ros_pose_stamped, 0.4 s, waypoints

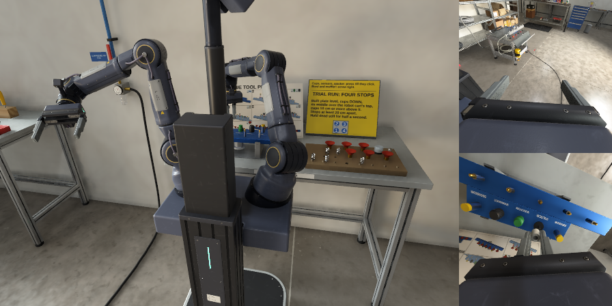R 469 94 146, 0 -1 -100, -42 91 -1, 18. L -169 477 296, -86 -32 -41, -35 94 0, 110. Base. Camera -784 -235 608, 86 24 -46, 24 -97 -4
right_pose: {position: {x: 0.4685, y: 0.0939, z: 0.1457}, orientation: {x: 0.214, y: -0.977, z: 0.003, w: 0.003}}
right_gripper: {position: 0.0180}
left_pose: {position: {x: -0.1688, y: 0.4765, z: 0.2960}, orientation: {x: 0.148, y: -0.826, z: 0.096, w: 0.535}}
left_gripper: {position: 0.1100}
base: {forward: 0.0000, left: 0.0000, turn_left: 0.000}

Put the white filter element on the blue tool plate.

right_pose: {position: {x: 0.4680, y: 0.1041, z: 0.1297}, orientation: {x: 0.246, y: -0.969, z: 0.001, w: 0.001}}
right_gripper: {position: 0.0126}
left_pose: {position: {x: -0.1691, y: 0.4753, z: 0.2966}, orientation: {x: 0.145, y: -0.827, z: 0.094, w: 0.535}}
base: {forward: -0.0001, left: -0.0007, turn_left: -0.001}
